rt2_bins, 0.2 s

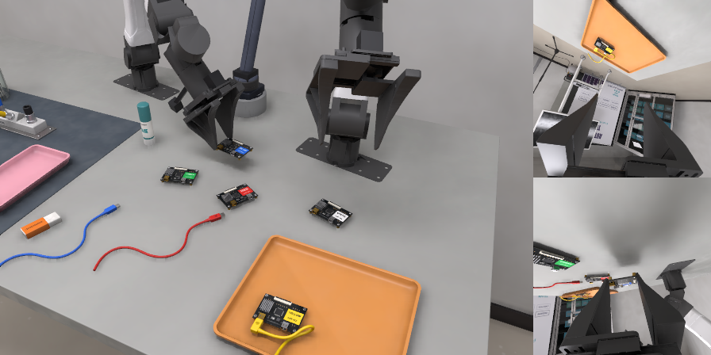R 212 94 51, 1 67 -74, -100 1 0, 45. L 291 403 205, 65 38 -66, -58 81 -11, 75. Camera 781 602 531, -65 -45 -61, -57 82 0

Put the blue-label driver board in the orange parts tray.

0 129 122 110 129 129 123 136 118 122 128 126 129 129 0
